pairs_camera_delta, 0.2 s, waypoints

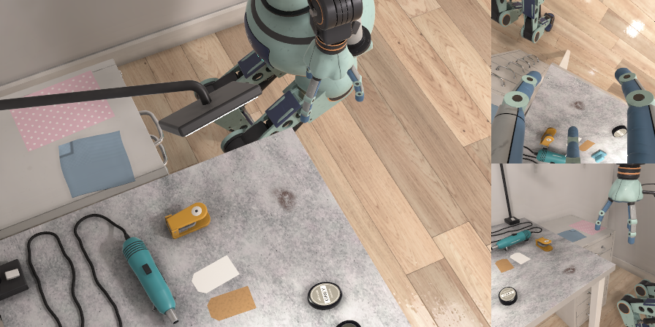R 160 -146 1579, 1 53 85, 42 77 -48, 118, tips 0 -59 155, 61 36 151, -62 35 151. Camera 1453, -1 -53 -85

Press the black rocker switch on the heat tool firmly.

grip=-90 thumb thumb_x=+0 thumb_y=+84 thumb_z=-18 index index_x=-46 index_y=-23 index_z=+5 middle middle_x=+44 middle_y=-26 middle_z=+5
